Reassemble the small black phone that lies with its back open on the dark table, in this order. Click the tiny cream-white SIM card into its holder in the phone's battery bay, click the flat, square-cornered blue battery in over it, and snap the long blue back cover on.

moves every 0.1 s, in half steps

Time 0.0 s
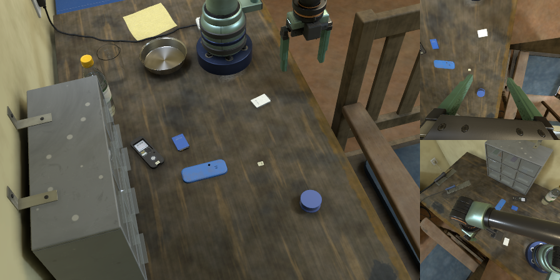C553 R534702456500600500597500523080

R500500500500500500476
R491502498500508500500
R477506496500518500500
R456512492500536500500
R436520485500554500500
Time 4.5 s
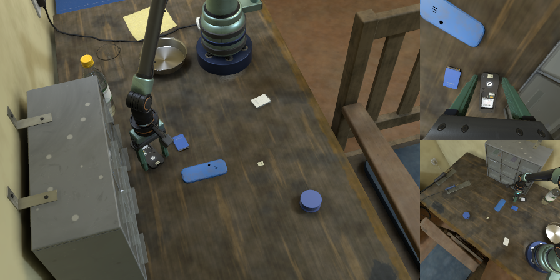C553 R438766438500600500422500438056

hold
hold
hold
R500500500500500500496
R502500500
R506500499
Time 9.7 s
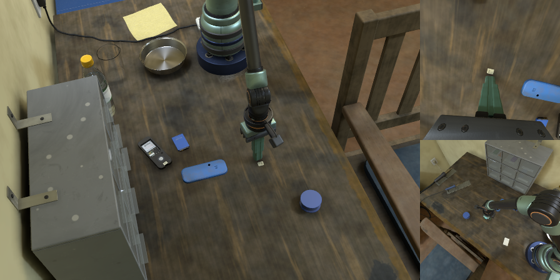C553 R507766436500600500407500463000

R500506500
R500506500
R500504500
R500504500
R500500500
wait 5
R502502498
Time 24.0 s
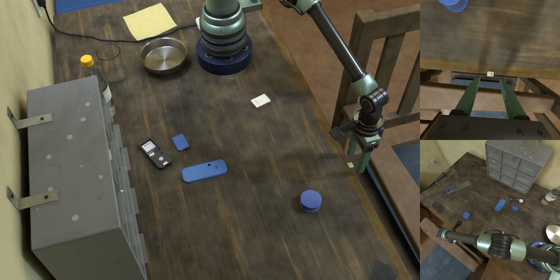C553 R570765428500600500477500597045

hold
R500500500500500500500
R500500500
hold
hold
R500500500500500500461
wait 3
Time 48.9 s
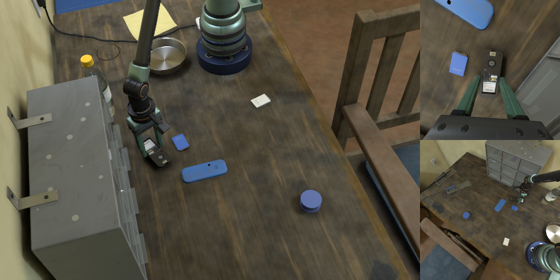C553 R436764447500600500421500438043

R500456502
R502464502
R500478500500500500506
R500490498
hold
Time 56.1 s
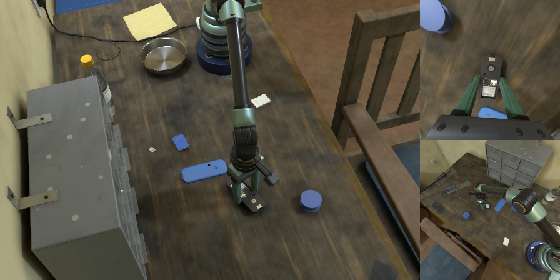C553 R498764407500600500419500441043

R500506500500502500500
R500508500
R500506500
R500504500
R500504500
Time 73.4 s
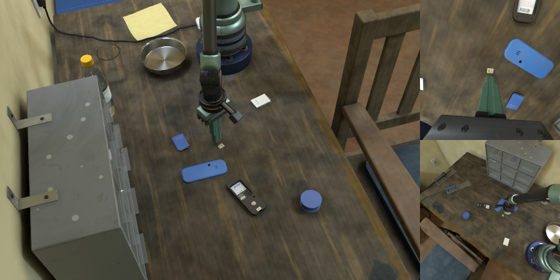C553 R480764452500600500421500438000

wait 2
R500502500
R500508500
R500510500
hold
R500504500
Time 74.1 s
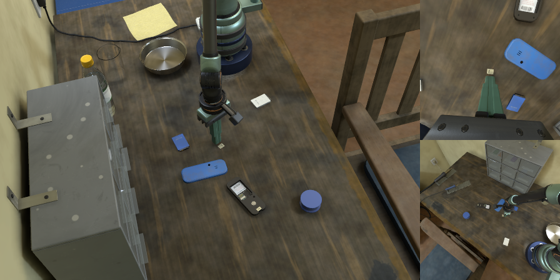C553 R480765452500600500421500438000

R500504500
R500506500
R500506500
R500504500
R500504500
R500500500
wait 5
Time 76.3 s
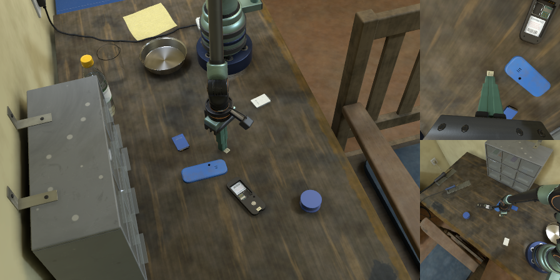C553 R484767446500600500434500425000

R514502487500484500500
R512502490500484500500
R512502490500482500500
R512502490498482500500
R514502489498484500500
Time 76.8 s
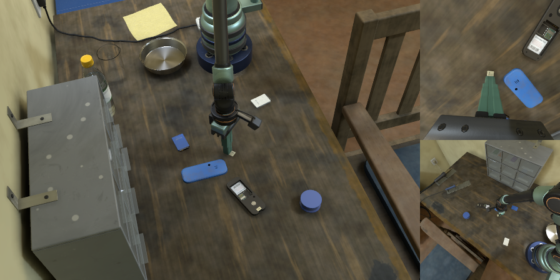C553 R488767443500600500446500416000

R514502489500484500500
R515502491500484500500
R515502491500484500500
R515502491500484500500
R515502493500484500500
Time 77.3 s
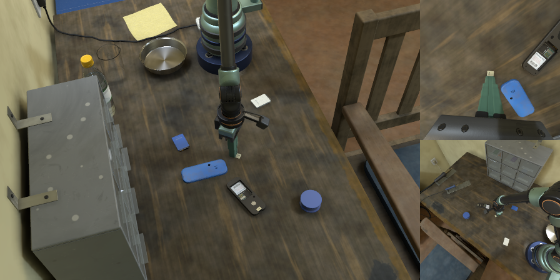C553 R491767441500600500459500409000

R515502493500482500500
R515502493500484500500
R515502493500484500500
R513502493500486500500
R509502496500488500500
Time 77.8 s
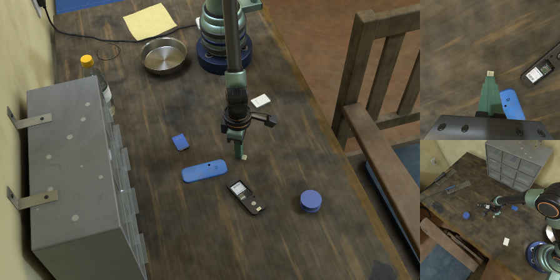C553 R495767438500600500473500404000

hold
R498500500
hold
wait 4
R502502500
R504502499500498500500
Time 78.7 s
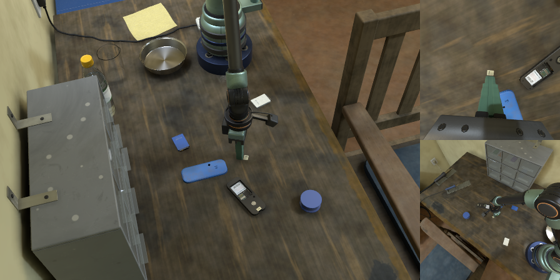C553 R495767438500600500476500403000

R508502499500494500500
R512502498500494500500
R516502497498492500500
R518502497498490500500
R518502497500490500500
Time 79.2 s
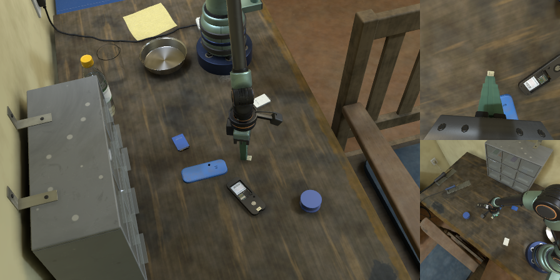C553 R498767438500600500482500402000

R518502497500490500500
R518502497500490500500
R517502495500490500500
R518502497500490500500
R518502497500490500500
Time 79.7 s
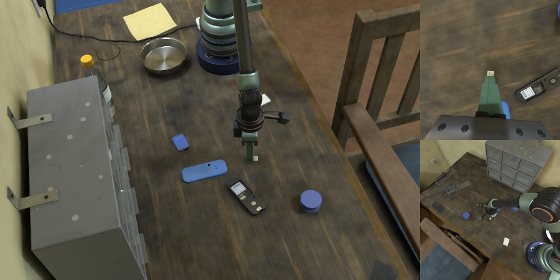C553 R503767437500600500491500400000

R518502499500490500500
R518502499500490500500
R516502499500490500500
R516502499500490500500
R518502499500490500500
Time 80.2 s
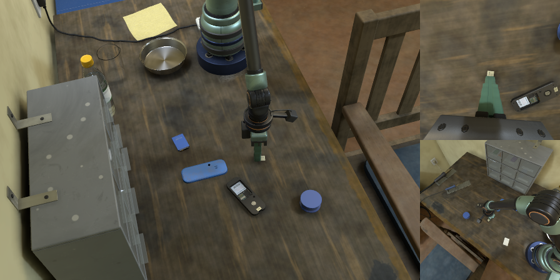C553 R507767436500600500501500400000

R518502499500492500500
R516502501500492500500
R516502501500490500500
R516502501500490500500
R518502501500490500500
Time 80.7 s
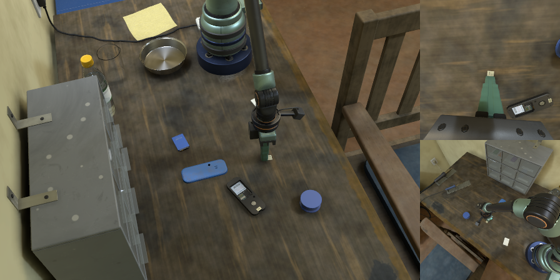C553 R512767436500600500509500400000

R518502501498490500500
R516502501500490500500
R516502501500490500500
R518502501500490500500
R519502503500490500500
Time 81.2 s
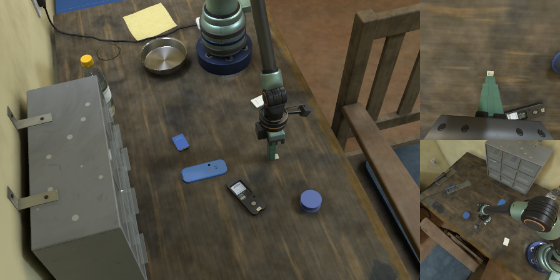C553 R517767436500600500519500402000

R517502505500492500500
R517502503500494500500
R517502505
R517502505
R517502505
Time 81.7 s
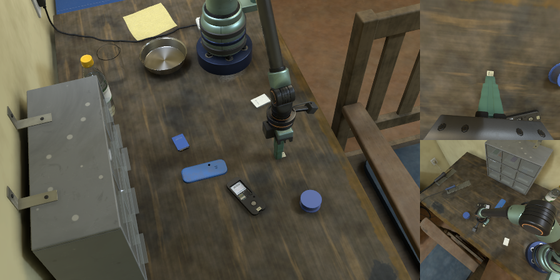C553 R521767437500600500523500403000

R519502505
R517502505
R515502503
R511502502
hold
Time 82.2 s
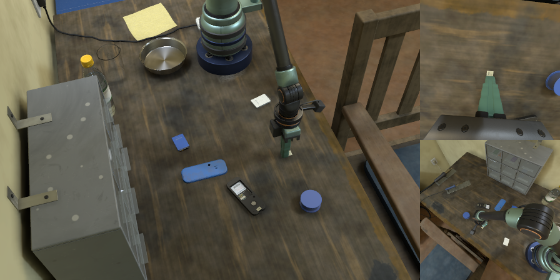C553 R525767438500600500523500403000

R498500500
hold
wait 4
R500502500
R502502502
R507502503
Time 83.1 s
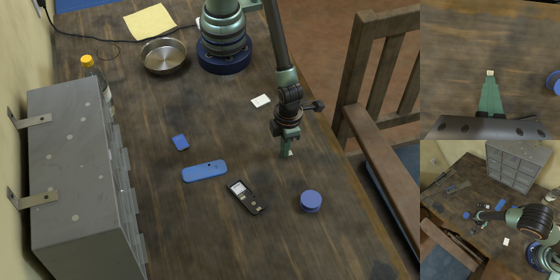C553 R525767438500600500523500403000

R511502504
R515502505
R520502507
R519502505
R517502505
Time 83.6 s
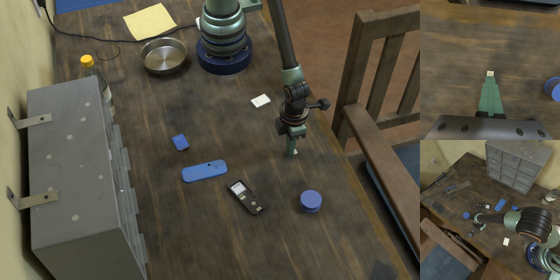C553 R529767439500600500523500403000

R517502505
R519502505
R519502505
R517502505
R519502505
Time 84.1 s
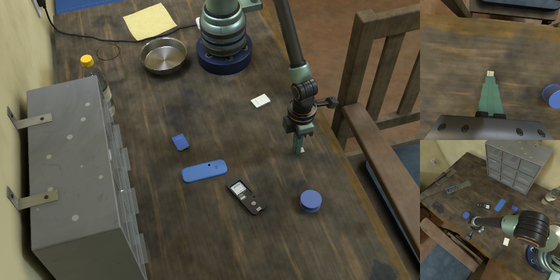C553 R534767441500600500523500403000

R517502505
R519502505
R519502505
R519502505
R517502505
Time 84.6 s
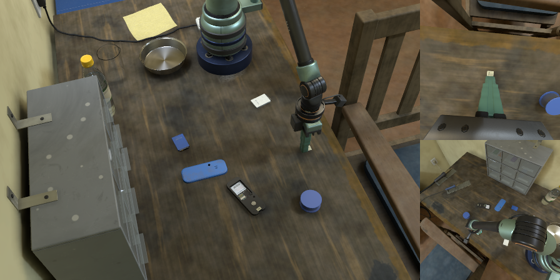C553 R539767442500600500523500403000

R517502505
R517502505
R517502505
R517502505
R519502505
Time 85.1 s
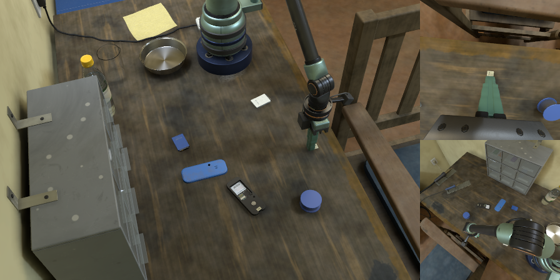C553 R544767443500600500523500403000

R519502505
R519502505
R519502505
R517502505
R517502505
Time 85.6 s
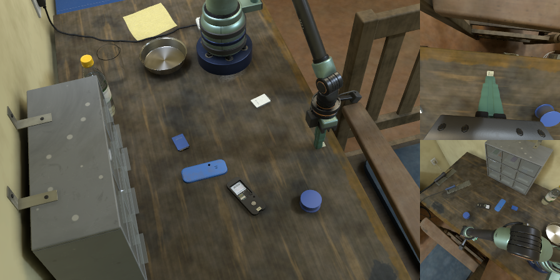C553 R549767444500600500523500403000

R517502505
R517502505
R517502505
R517502505
R515502503
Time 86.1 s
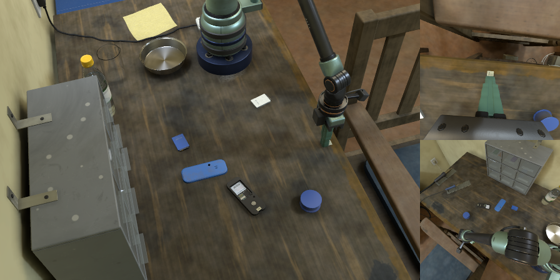C553 R553767445500600500523500403000

R513502504
hold
R500500500
R498500498
hold
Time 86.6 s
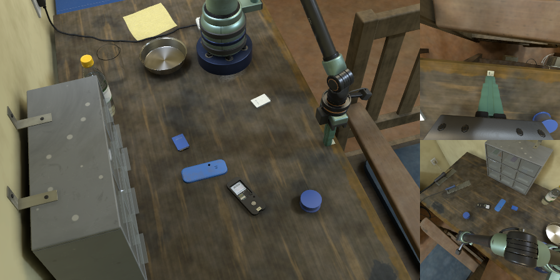C553 R555767446500600500523500403000

hold
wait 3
R502502500
R506502501
R509502502
R511502502
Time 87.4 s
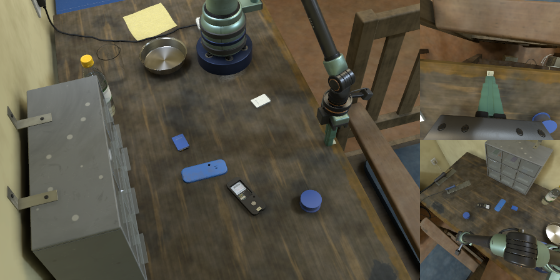C553 R556767446500600500523500403000

R509502502
R509502504
R511502504
R509502502
R507502503
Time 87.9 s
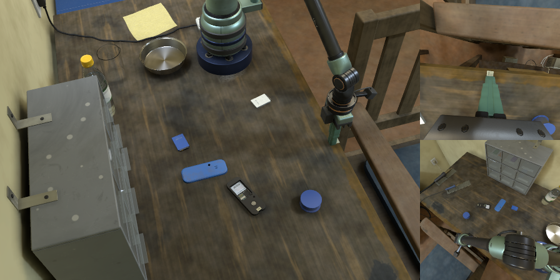C553 R558767446500600500523500403000

R502502502
R498500500
hold
hold
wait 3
R500496500500500500540
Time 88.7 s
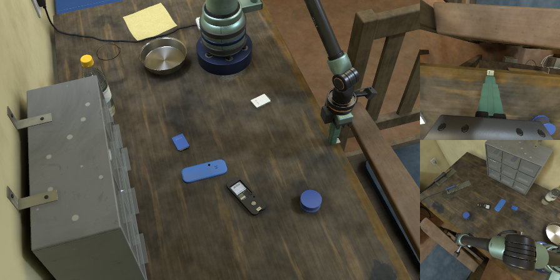C553 R558767446500600500523500403000

R500492500500498500540
R500488500500486500540
R502488500500470500526
R504490501500446500500
R506494501500426500500
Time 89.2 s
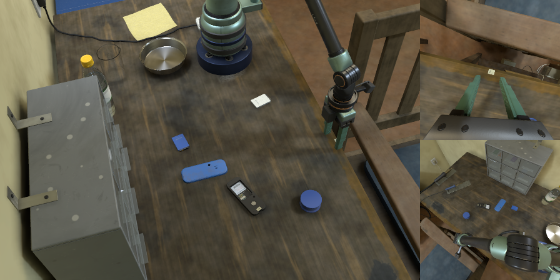C553 R558764446500600500544500410045

R509496502500408500500
R509496502500398500500
R509498502500394500500
R509498502500394500500
R507500503500392500500
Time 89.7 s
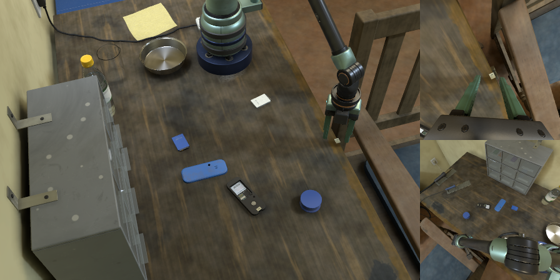C553 R560763447500600500596500471045

R507500503500392500500
R509500502500392500500
R509500502500392500500
R508500500500394500500
R508500500500394500500
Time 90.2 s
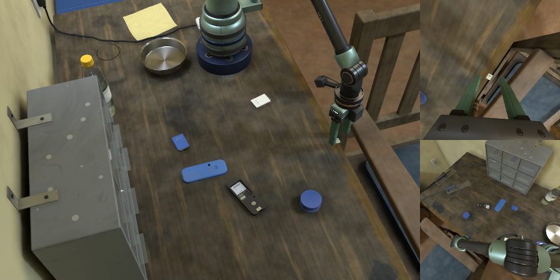C553 R563763447500600500570500572045

R509502502500394500500
R509504502500394500500
R506504501500408500500
R504506501500426500500
R504508501500450500500
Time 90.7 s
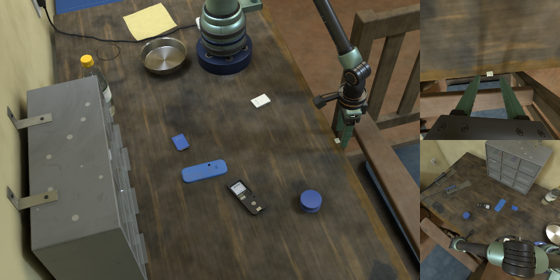C553 R564764448500600500491500600045

R504508501500470498500
R502506500500486498500
R500502500500496500500
hold
R500500500500500500500
R500500500
hold
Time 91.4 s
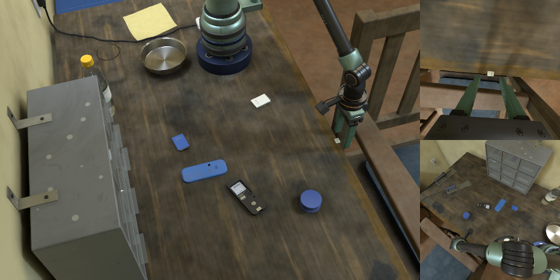C553 R565766448500600500476500597045

hold
R500500500500500500473
hold
hold
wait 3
R498502500
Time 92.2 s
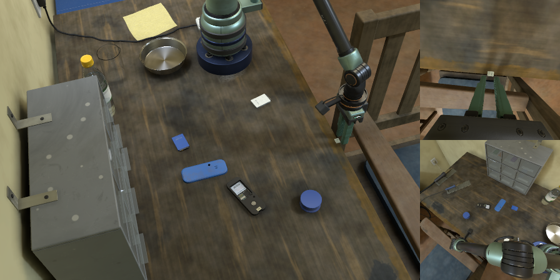C553 R565766448500600500476500597018

R498504500
hold
R500502500
R500504500
R500506500
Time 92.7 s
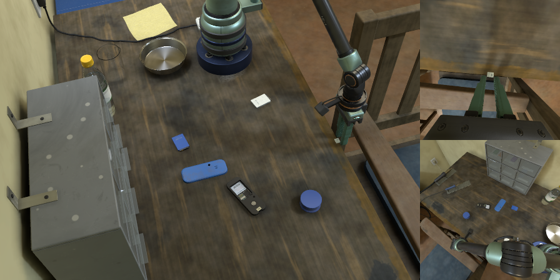C553 R565766448500600500476500597018

hold
R500502500
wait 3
R500500500500500500497
hold
hold
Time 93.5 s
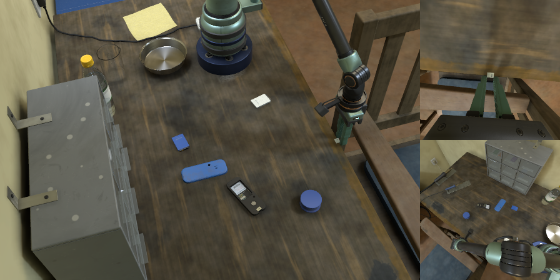C553 R565767448500600500476500597015

hold
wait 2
R500494500
R500488498
R493484497
R483482497
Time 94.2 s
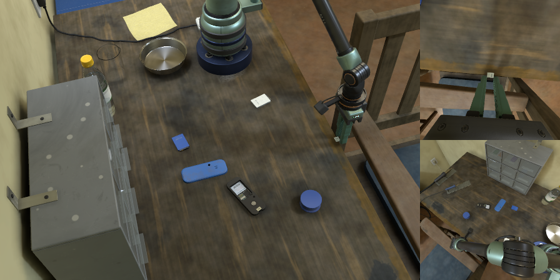C553 R564764448500600500476500597015

R475486495
R470490491
R479494494
hold
hold
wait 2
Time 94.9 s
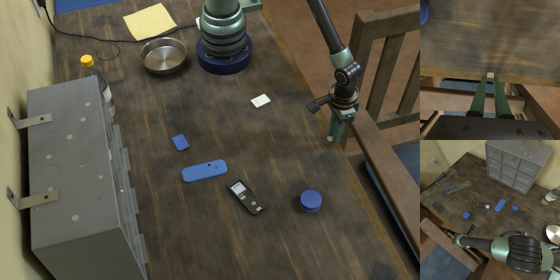C553 R559762447500600500476500597015

R495488497500508500500
R486478492500516500500
R473476485500532500500
R461482479500548500500
R452488472500560500500
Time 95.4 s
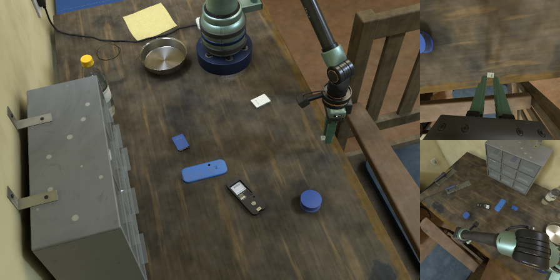C553 R552758443500600500505500600015

R447492469500566500500
R447494469500568500500
R445494470500568500500
R445496468500568500500
R445498468500568500500
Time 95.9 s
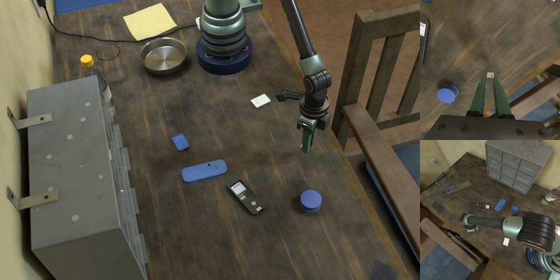C553 R538756435500600500563500578015

R445498468500568500500
R445498468500568500500
R445500468500568500500
R445500470500568500500
R445500470500570500500
